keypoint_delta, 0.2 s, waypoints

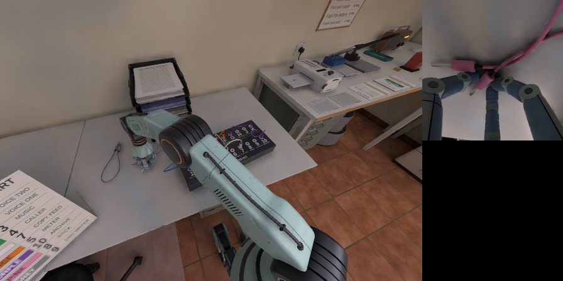R -326 648 352, -4 97 -23, 98 0 -19, 15, tips 0 -30 147, 6 4 146, -8 4 147. Base. Camera 1394, 0 79 62, 100 0 0

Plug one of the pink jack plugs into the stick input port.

R500501500505500499496500501t500502500i500498501m503499499 B500500500
